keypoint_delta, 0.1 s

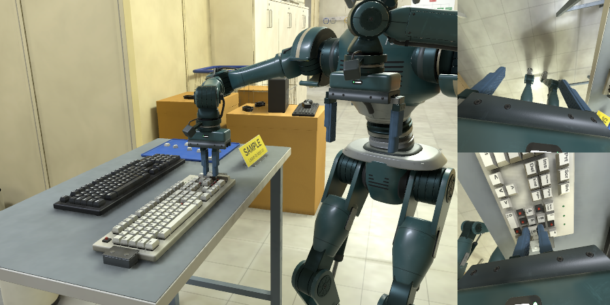R -62 369 1102, 0 100 -1, -93 0 36, 17. L 233 191 725, 0 100 0, -72 0 70, 110. Base. Camera 419, -1 28 96, 100 3 0

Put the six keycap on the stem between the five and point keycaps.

R501506503496500501504500497 B500500500
